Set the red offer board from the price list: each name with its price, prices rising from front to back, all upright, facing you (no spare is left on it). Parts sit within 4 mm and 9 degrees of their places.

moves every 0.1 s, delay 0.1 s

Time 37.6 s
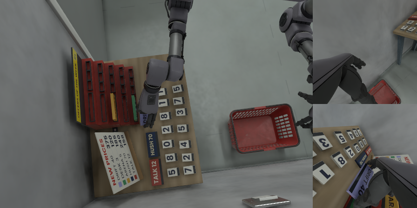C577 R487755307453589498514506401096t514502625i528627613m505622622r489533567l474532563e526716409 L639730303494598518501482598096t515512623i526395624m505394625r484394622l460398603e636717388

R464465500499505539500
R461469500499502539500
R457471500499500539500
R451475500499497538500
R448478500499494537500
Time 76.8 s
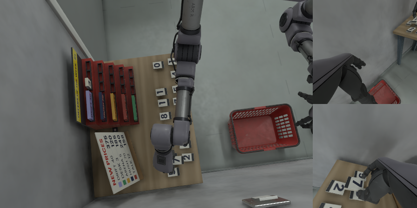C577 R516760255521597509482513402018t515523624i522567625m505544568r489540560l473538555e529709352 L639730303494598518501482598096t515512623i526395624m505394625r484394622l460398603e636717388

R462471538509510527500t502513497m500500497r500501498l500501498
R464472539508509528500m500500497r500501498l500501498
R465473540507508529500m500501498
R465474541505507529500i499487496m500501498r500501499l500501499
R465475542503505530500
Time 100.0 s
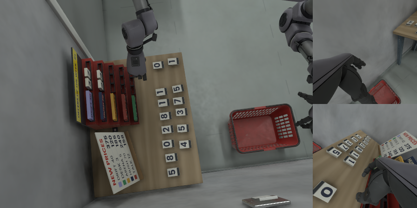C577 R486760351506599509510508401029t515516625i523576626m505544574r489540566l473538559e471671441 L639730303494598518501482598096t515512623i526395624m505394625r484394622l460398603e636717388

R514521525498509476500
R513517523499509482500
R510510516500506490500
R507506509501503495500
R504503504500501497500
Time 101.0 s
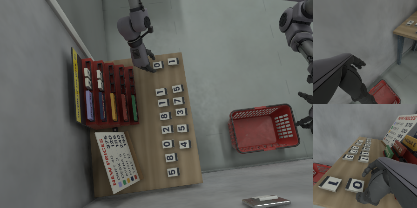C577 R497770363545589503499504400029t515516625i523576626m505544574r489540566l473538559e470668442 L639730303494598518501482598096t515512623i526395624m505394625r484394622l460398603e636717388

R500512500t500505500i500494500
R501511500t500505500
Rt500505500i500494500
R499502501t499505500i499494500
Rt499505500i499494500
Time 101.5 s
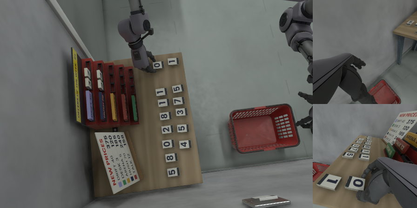C577 R497774363545589504499505400022t516520625i523570626m505544574r489540566l473538559e473672442 L639730303494598518501482598096t515512623i526395624m505394625r484394622l460398603e636717388

Rt499506500
R500500500t499505498i500494498
R500494500t499510498i499490497m500500498r500500498l500500498
R498486499500500502500t500514496i499486495m500500497r500500497
R487482494503496507500t501510498i499491497m500500497l500500497
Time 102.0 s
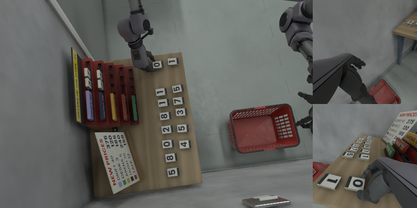C577 R497773363545589504499505400018t515522624i522566626m505544573r489540566l473538559e472671442 L639730303494598518501482598096t515512623i526395624m505394625r484394622l460398603e636717388

R478482488506492513500t502506499i499495499m500500497r500500497
R478481485508491519500t503507499i500493499m500500497r500500497l500500498
R482481487509492523500t502509499i499492498m500500497l500500498
R485479491508495527500t502510498i499490497m500500497r500500497l500500498
R483473492505499532500t502512498i499489497m500500497l500501498
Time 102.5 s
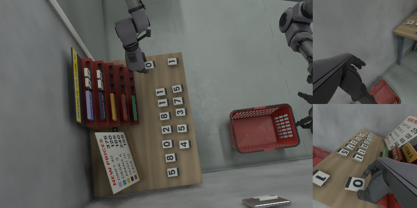C577 R487763358519596519508518402018t515522624i522566626m505544568r489540561l473538555e464664437 L639730303494598518501482598096t515512623i526395624m505394625r484394622l460398603e636717388

R480468492500503535500t502513497i499488496m500500497r500501497l500501498
R477465493495505534500t502514497i499487496m500500497l500501498
R475465494492504534500m500501498r500501498l500501498
R472467493489502534500m500501498r500501499
R472471492487500534500r500501499l500501499
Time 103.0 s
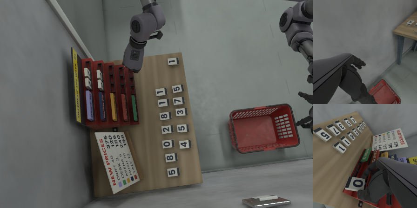C577 R473746354463591517493515401017t515523624i522566626m505544564r488541557l473539552e477673445 L639730303494598518501482598096t515512623i526395624m505394625r484394622l460398603e636717388

R474478492488496533500
R475486493489493533500
R476495496490491533500
R475499501490491532500
R473498504489493527500
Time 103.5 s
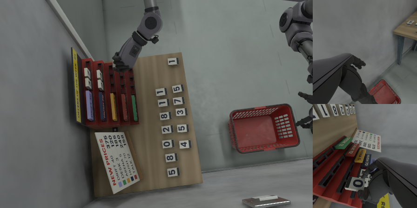C577 R458734349417556495499489401018t515523624i522566626m505545563r488542556l472540551e486678449 L639730303494598518501482598096t515512623i526395624m505394625r484394622l460398603e636717388

R475495504489495520500
R481493503491497513500
R489494502494499508500t504513497r500501500
R495497502497500504500t503509498i499491497
R498499501t503506499i499494498m500500501
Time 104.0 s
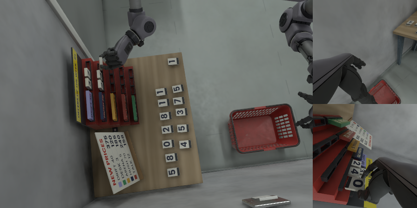C577 R446731350405523481513474404018t515523624i522566626m505545563r488542556l472540551e479675445 L639730303494598518501482598096t515512623i526395624m505394625r484394622l460398603e636717388

Rm500500502r500499501l500500501
Ri499494499r500499502
Rt500507499m500499502l500500502
hold
R500501499500501502500
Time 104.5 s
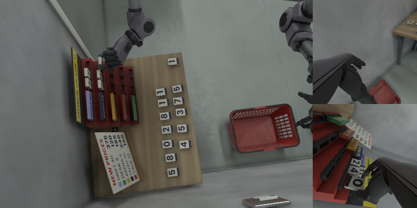C577 R446730350404522481513473404019t517522624i522567626m505545565r488542558l472540552e478675445 L639730303494598518501482598096t515512623i526395624m505394625r484394622l460398603e636717388

R501504498502502504500
R501505498502502503500
R500505501
R499505501503500500500
R498505498507499497500
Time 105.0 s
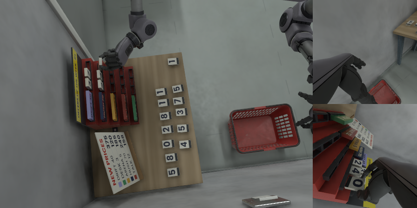C577 R446732350403519484511475404018t516522624i522567626m505544565r488542558l472540553e482679445 L639730303494598518501482598096t515512623i526395624m505394625r484394622l460398603e636717388

R498503495508499495500
R496502496507500494500
R496502497506500493500
R497501498505500493500
R498501499503500495500
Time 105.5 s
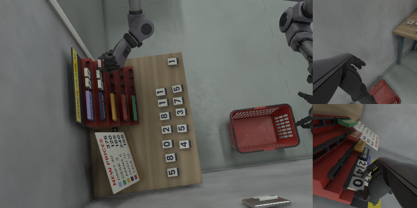C577 R445734349405529486511486402018t516522624i522567626m505544565r488542558l472540553e478675444 L639730303494598518501482598096t515512623i526395624m505394625r484394622l460398603e636717388

hold
hold
hold
hold
Rt501503499i500497499
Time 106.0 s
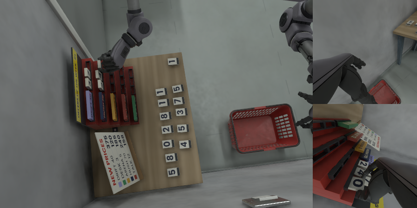C577 R444735348407533487510489401018t516522624i522567626m505544565r488542558l472540553e475673444 L639730303494598518501482598096t515512623i526395624m505394625r484394622l460398603e636717388

R500501500t499500500i500499500
Rt500499500i500501500
Ri500501500
R501499500t501499500i500501500
R503499500i500502500
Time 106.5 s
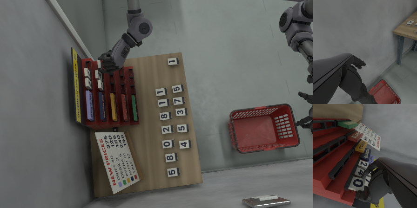C577 R444735348407533487510489401020t516521624i522568626m505544565r488542558l472540553e476674444 L639730303494598518501482598096t515512623i526395624m505394625r484394622l460398603e636717388

R508497501t500495500i500505500
R513497500500501498500t499496500i500506500m500500504r500499504l500499503
R522503492502504490500t499498500m500500506r500499505l500499504
R529510482503508482500t499501500m500500506r500498506l500498505
R533509475503512474500m500500505r500499504
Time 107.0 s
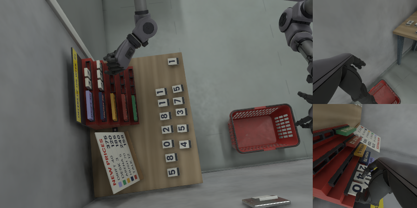C577 R453737346412546494502490400027t515517624i523574626m505544571r489541563l473538557e487683446 L639730303494598518501482598096t515512623i526395624m505394625r484394622l460398603e635717388

R534507472502514469500r500499503l500499502
R535509473503511467500t500501500
R538513476505507465500r500500501
R541516478505501464500
R544519477503497463500
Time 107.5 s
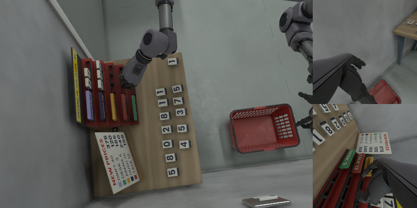C577 R472743334449585511483502402026t515518624i523575626m505544574r489540566l473537559e508702435 L639730303494598518501482598096t515512623i526395624m505394625r484394622l460398603e635717388

R540521478502496463500
R536525479501497462500
R528530482500499462500
R522535484499500463500
R516535486497501467500
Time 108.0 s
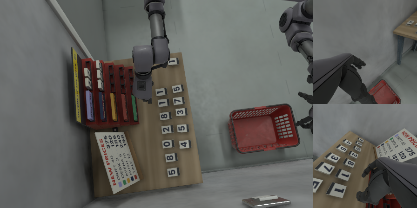C577 R495757323512599512494512401026t515518624i523575626m505544574r489540566l473538559e498705423 L639730303494598518501482598096t515512623i526395624m505394625r484394622l460398603e636717388

R513532488495501472500
R510525491494500480500
R507516493495499488500
R504510496497500494500
R501505498498500497500
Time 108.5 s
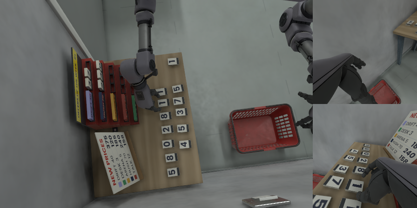C577 R503769317548587505499506400026t515518624i523575626m505544574r489540566l473538559e491704416 L639730303494598518501482598096t515512623i526395624m505394625r484394622l460398603e636717388

R500503501
R499501501
hold
hold
R500505500500500503500
R500509501500500505500
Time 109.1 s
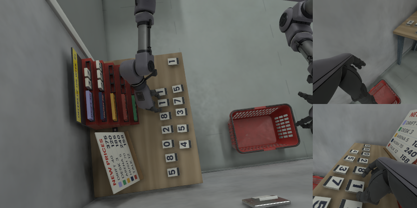C577 R503770316549587504499505400026t515518624i523575626m505544574r489540566l473538559e492705416 L639730303494598518501482598096t515512623i526395624m505394625r484394622l460398603e636717388

R502510501500501504500
R501507500
R499504500
hold
hold
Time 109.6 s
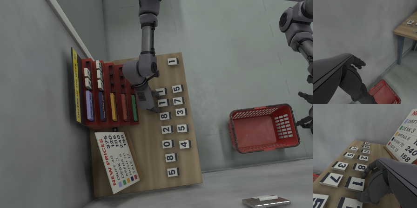C577 R503774316545589503498505400026t516518625i523575626m505544574r489540566l473538559e495707416 L639730303494598518501482598096t515512623i526395624m505394625r484394622l460398603e636717388

Rt498501500
Rt499502500i500497500
Rt498505500i499494500
Rt499505500i500494500
Rt498506500i499493500
Rt498506500i499493500
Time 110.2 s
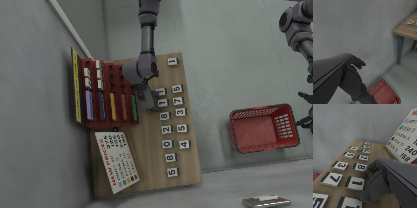C577 R503774317545589504498505400022t516520625i522569626m505544574r489540566l473538559e495707416 L639730303494598518501482598096t515512623i526395624m505394625r484394622l460398603e636717388

Rt498506499i499493499
Rt499505499i500496499
Rt499511497i499492497m500500499r500500498l500500499
Rt500516497i499488496m500500497r500500497l500500497
Rt500517497i499487496
R501500500t500515497m500500497r500500497
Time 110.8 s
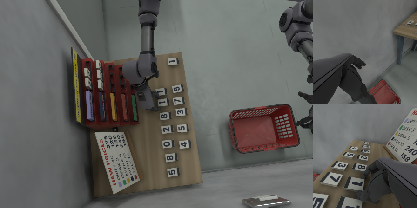C577 R503774317545589504498505400018t516521625i522565626m505544572r489540564l473538557e495707416 L639730303494598518501482598096t515512623i526395624m505394625r484394622l460398603e636717388

R501493500500499500500m500500497r500500497l500500498
R500485501501499502500t501515497m500500497l500500498
R492478505503501510500t503511498i499491497m500500497r500500497l500500498
R486474510505504518500t503507499i499494498m500500497l500501498
R486471513504505526500t503508499i499493498m500500497r500501498
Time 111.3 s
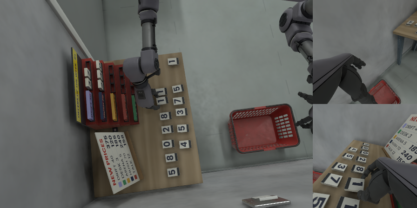C577 R501767318536593506497508400018t514522624i522565626m505544567r489540560l473538554e494705418 L639730303494598518501482598096t515512623i526395624m505394625r484394622l460398603e636717388

R487470515501506532500t502509499i499491498m500501498
R486472518499507535500t502511498i499490497m500501498r500501499l500501499
R482476522499507535500t502512498i499488497m500501498r500501498
R475478523499508535500t502513497i499487496l500501498
R471479522499507535500t502515497i499486496r500501499
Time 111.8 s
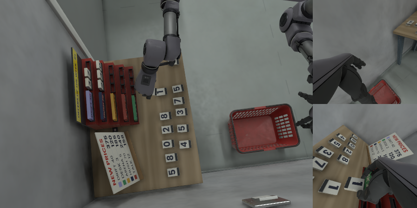C577 R490753327481598505482501402019t515522625i522565626m505545564r488542557l472539552e514708427 L639730303494598518501482598096t515512623i526395624m505394625r484394622l460398603e636717388

R469479518497504536500r500501499l500501499
R469481512495500536500
R470485504493493535500t503514497
R472490497493487532500
R469496495494485528500
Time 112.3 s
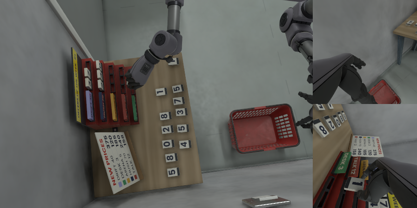C577 R472741333427568495488480403018t515522625i522565626m505545563r488543556l472540551e520703437 L639730303494598518501482598096t515512623i526395624m505394625r484394622l460398603e636717388

R467500496496488523500
R472499497497492516500t502512497i499488496m500500499
R480497498498496510500t502511498i499489497
R490498500499499505500t502509498i499490497
R495499500500500503500t502507499i499493498m500500501r500500501
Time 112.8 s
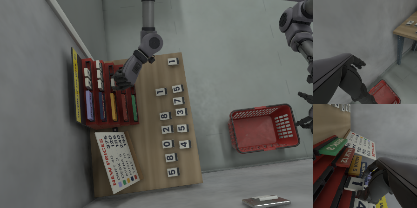C577 R457739330411541479510473404019t516522624i522565626m505545562r488543556l472540551e495694439 L639730303494598518501482598096t515512623i526395624m505394625r484394622l460398603e636717388

R498500500m500499502l500499501
Rm500499503r500499502
Rl500499502
hold
R500500500499501501500
R500502499499502503500
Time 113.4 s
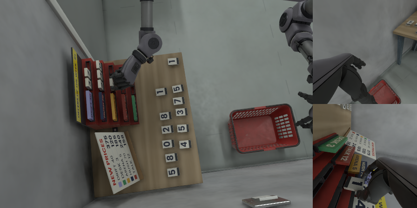C577 R457739330411540479511474404019t517521625i522565626m505544565r488542558l473539553e493694438 L639730303494598518501482598096t515512623i526395624m505394625r484394622l460398603e636717388

R501504498499502505500
R501505500
R500505502
R500505499504500501500
R500506495508500501500
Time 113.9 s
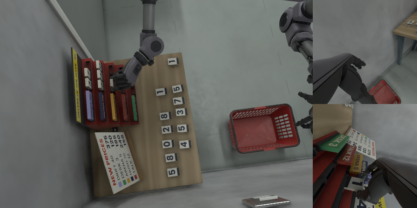C577 R457741331408535481510473404019t517521625i522565626m505544565r488542558l473539553e496696437 L639730303494598518501482598096t515512623i526395624m505394625r484394622l460398603e636717388

R500506494508500500500
R500505497507500499500
R500503499
hold
hold
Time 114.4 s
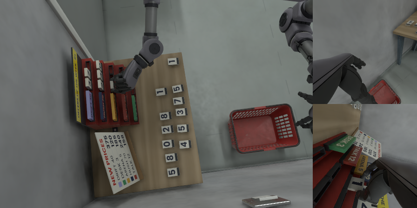C577 R457743329408537485510484402019t517521625i522565626m505544565r488542558l473539553e499699435 L639730303494598518501482598096t515512623i526395624m505394625r484394622l460398603e636717388

hold
Rt500504499i499497499
R499501500t499500500i500499500
Rt500499500i500501500
R500500500
R502499500t501499500i500501500
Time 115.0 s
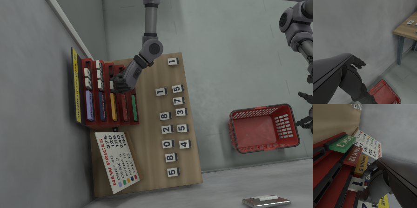C577 R456744329408537485510484402021t516520625i522567626m505544565r488542558l473539553e499699435 L639730303494598518501482598096t515512623i526395624m505394625r484394622l460398603e636717388

R503499500t501498500i500501500
R507497501t500495500i500505500
R513496500500501499500t499494500i501509500m500499504r500499504l500499503
R523500491500504493500t499497500m500500506r500499505l500499504
R530504479500509487500t499500500m500500506r500499506l500499505
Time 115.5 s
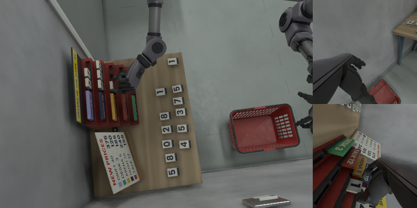C577 R461743329409538486508484402029t516515625i523574626m505543568r488541560l473538555e502700436 L639730303494598518501482598096t515512623i526395624m505394625r484394622l460398603e636717388

R534504464500515482500t499502500m500500505r500499504
R534502455501519477500r500500503
R534503451503517473500r500500502l500500501
R533506452504513470500
R533508453504508468500
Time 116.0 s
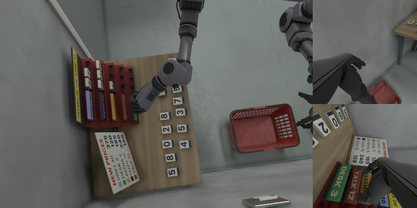C577 R480746309431572511475491404029t515516625i523576626m505543574r489540566l473538559e535715409 L639730303494598518501482598096t515512623i526395624m505394625r484394622l460398603e635717388

R532509453503504467500
R530511452501500466500
R527513452499497466500
R522517453498495466500
R518520455497494466500
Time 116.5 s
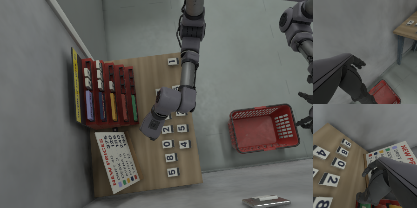C577 R498753284484597516474511404029t515516625i523576626m505543574r489540566l473538559e535716378 L639730303494598518501482598096t515512623i526395624m505394625r484394622l460398603e636717388

R514524457495493466500
R512527459494493466500
R510526464493494471500
R510523468491495476500
R509518476492497483500
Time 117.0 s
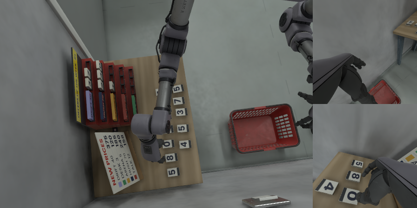C577 R510767260542590509497511401029t515516625i523576626m505543574r489540566l473538559e514709356 L639730303494598518501482598096t515512623i526395624m505394625r484394622l460398603e636717388

R505512486494498491500
R502508493496499496500
R501505498498500498500
R500502499
hold
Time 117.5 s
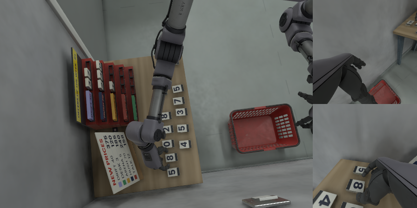C577 R512770256550586505500506400029t515516625i523576626m505543574r489540566l473538559e512707351 L639730303494598518501482598096t515512623i526395624m505394625r484394622l460398603e636717388

hold
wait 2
R499507501t500502500i500497500
R499513502500501500500t500505500i499494500
R499511501t500505500
R500506501t500505500i499494500
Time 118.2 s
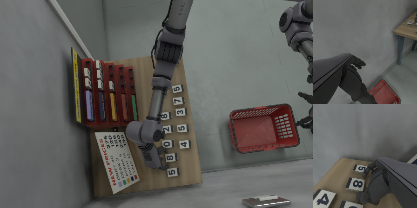C577 R512772256550586504499506400026t515518625i523574626m505543574r489540566l473538559e512706351 L639730303494598518501482598096t515512623i526395624m505394625r484394622l460398603e636717388

R500502500t500505500i499494500
R500502500500500501500i500493500
Rt499506500i499493500
R501501500t499505499i500496499
R501494501t499511497i499493497m500500499r500500498l500500499
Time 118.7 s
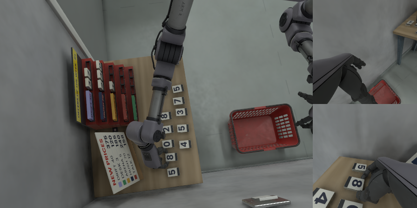C577 R511774256550587504499506400020t516520625i522566626m505543574r489540566l473538559e512706350 L639730303494598518501482598096t515512623i526395624m505394625r484394622l460398603e636717388

R501486503501500501500t500516496i499488495m500500497r500500497l500500497
R501479514505503507500t502513497i499488496
R500477526509506515500t503510498i499489497m500500497r500500497
R495475536510509523500t503511498i499488497m500500497r500500497l500500498
R486472540509511529500t503513497i499487496m500500497l500500498
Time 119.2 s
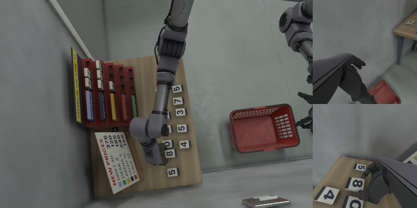C577 R511766261540591508494512401017t514522624i522566626m505543571r489540563l473538556e516711358 L639730303494598518501482598096t515512623i526395624m505394625r484394622l460398603e636717388

R479471541507512531500i499486496m500500497r500500497l500500498
R475473542506511532500m500500497l500501498
R472475545505510534500m500500497r500501497l500501498
R471477547504509533500m500500497l500501498
R472479548503507532500
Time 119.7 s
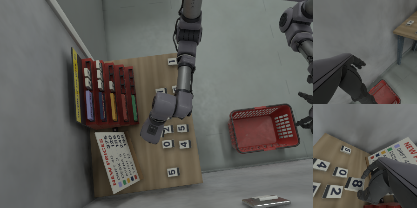C577 R498752283488598515467511406017t515522624i522565626m505543566r488541559l473539553e533716375 L639730303494598518501482598096t515512623i526395624m505394625r484394622l460398603e636717388

R472480548502505531500m500501498r500501498l500501498
R473481550500503532500
R473482552499501532500
R475485556497495532500
R477489556496489531500
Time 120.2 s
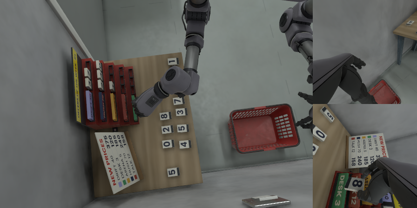C577 R481740310439577518458488410018t515522624i522565626m505544563r488542556l472540551e541716400 L639730303494598518502482598096t515512623i526395624m505394625r484394622l460398603e636717388

R478499557497482528500
R477508554498478525500
R472512545500479521500
R468510532502484516500
R473506519502489512500t504514498m500501500r500501500
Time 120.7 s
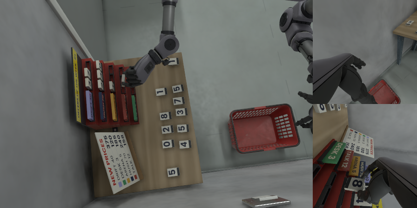C577 R467739336409540491497471404018t515522624i522565626m505544563r488542556l472540551e512700440 L639730303494598518502482598096t515512623i526395624m505394625r484394622l460398603e636717388

R481501510501494508500
R490500505500498505500t503512498i499488496l500501500
R495500503t502508499i499492498
Rt501507499i499493498m500499501r500500501l500500501
Rm500499502r500499502l500499502
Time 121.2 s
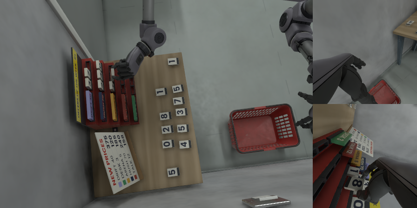C577 R458739342406527480512472405019t516522625i522565626m505545563r488543556l472540551e495690443 L639730303494598518502482598096t515512623i526395624m505394625r484394622l460398603e636717388

hold
Ri499493498m500500502
R499500499
R500502497502501502500
R500503496503501504500
R501505498503501503500
